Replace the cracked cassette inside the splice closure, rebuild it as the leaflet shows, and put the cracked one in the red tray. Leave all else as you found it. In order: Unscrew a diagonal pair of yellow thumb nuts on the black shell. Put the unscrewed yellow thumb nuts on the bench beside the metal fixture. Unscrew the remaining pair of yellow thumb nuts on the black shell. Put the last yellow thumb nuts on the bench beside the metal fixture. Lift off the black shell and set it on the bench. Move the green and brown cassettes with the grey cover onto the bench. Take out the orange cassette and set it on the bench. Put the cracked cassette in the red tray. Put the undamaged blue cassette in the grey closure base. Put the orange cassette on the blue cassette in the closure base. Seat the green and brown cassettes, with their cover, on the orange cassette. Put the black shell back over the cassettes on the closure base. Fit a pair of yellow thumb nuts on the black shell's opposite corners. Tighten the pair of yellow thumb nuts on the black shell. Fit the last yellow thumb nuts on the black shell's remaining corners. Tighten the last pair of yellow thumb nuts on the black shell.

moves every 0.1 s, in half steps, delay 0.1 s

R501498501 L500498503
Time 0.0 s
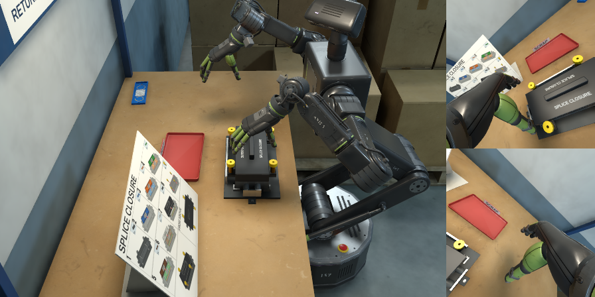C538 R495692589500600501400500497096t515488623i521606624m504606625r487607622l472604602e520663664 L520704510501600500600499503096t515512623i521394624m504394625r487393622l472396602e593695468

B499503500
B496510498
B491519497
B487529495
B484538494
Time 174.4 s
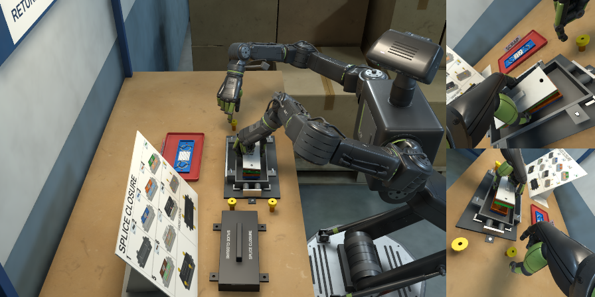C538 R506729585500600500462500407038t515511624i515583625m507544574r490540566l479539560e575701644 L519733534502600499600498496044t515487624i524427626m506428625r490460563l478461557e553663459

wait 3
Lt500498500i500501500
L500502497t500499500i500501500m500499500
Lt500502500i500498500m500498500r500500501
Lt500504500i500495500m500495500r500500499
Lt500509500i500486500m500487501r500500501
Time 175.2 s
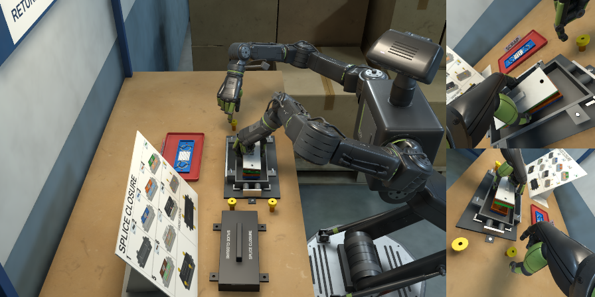C538 R506728586500600500462500407038t515511624i515583625m507544574r490540566l479539560e575701644 L519733534502600499600498496047t515489624i524425626m506428624r490460563l478461557e553663459

Lt500510500i500482499m500480501r500500502l500500501
Lt500504500i500488499m500479500l500500502
Li500496500m500491500r500500502
Li500496500m500492500l501500501
Lm500492501
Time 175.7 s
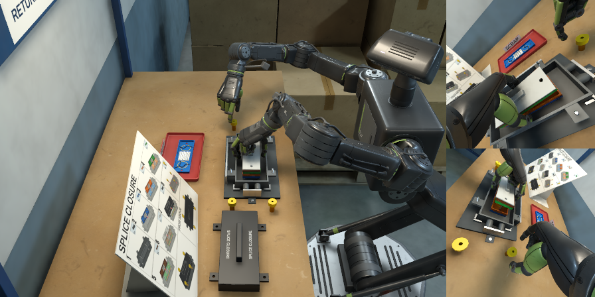C538 R506728585500600500462500407038t515511624i515583625m507544574r490540566l479539560e575701644 L519734534502600499600498496065t515493625i524413626m506414625r490460566l479461559e553664459

Lt501502500
Lm500491501
Li500496499r500500501
L499498499
L497496497t501503499m500490500
L497490497m500490500
L497486497
L496484499503498500500t500501500
L500488497506498500500t499499500
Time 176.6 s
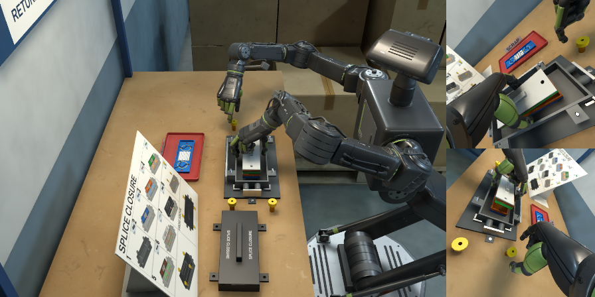C538 R506729586500600500462500407038t515511624i515583625m507544574r490540566l479539560e574701644 L519731534502600500600498496074t516496624i524409625m506406625r490460566l479461559e553663459

L501492496510498501500i500501500m500501500
L503492494513498501500i500502500m500506500
L503494494513498501500t500499501i500502501m500507500
L501496496513498501500
L501496496513498501500
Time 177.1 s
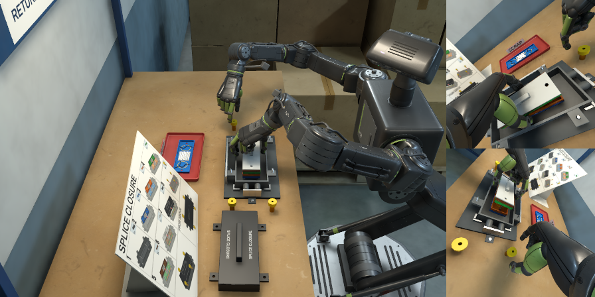C538 R506728585500600500462500407038t515511624i515583625m507544574r490540566l479539560e575701644 L518730534501599510600499498069t515495624i524411626m506410625r490460566l479461559e554664453

L503496497510498501500i500501500m500501500
hold
hold
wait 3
L501500496501502501500
hold
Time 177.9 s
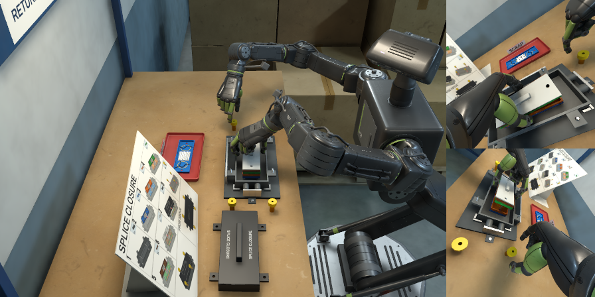C538 R506729586500600500462500407038t515511624i515583625m507544574r490540566l479539560e575701644 L519730534500599515600500499068t515495625i524412626m506411625r490460566l479461559e554665451

L501500496501504499500
L503500497501506499500
hold
hold
hold
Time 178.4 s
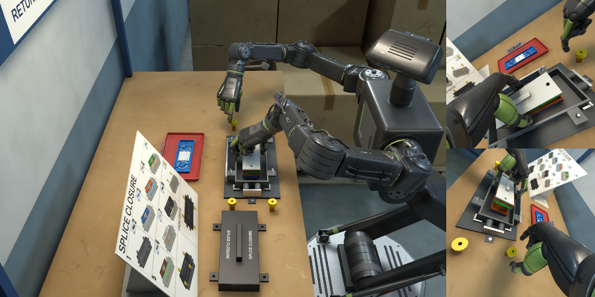C538 R506729585500600500462500407038t515511624i515583625m507544574r490540566l479539560e575701644 L519730533501599515600499495068t515495625i524412626m506411625r490460566l479461559e554666450

Lt500490500i500511500m500512500
hold
Lt500490500m500505500
Lt500501500i500500499m501500500
Lt501492499i500503499m500504499r500500498l500500499
Lt501483498i499508499m500509498r500500497l500500497
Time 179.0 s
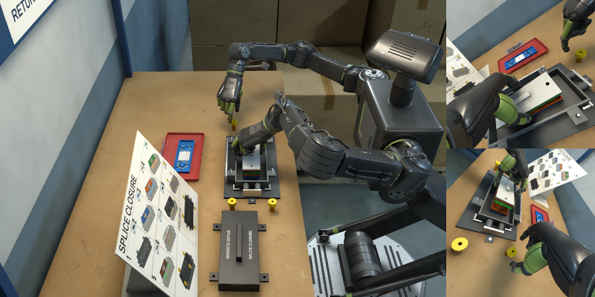C538 R506729585500600500462500407038t515511624i515583625m507544574r490540566l479539560e575701644 L519730533501599515600499496054t515489625i524420625m507420625r490460566l479461559e554666450

Lt501477496i499511499m499511497
L501498499t501479497i499511499r500500497l501500497
L501498499499500501500t501477495i499514498m500513497r500500497l501499498
L501494499497500500500t501477496r500500497l501499498
L503492500496500501500r500500497l500500498
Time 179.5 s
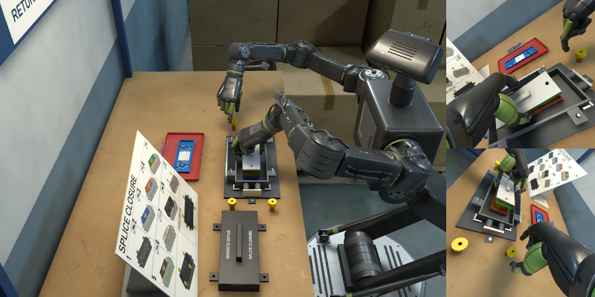C538 R506729585500600500462500407038t515511624i515583625m507544574r490540566l479539560e575701644 L519730533501599514600499495050t515487624i523422625m507422625r490460561l479460555e554666450

L503492500496500501500r500500497l500500498
L503494500494500500500
L501492499494500500500t502476496i499512499r500499497l500499498
L501492499494500500500
L503494500494500500500
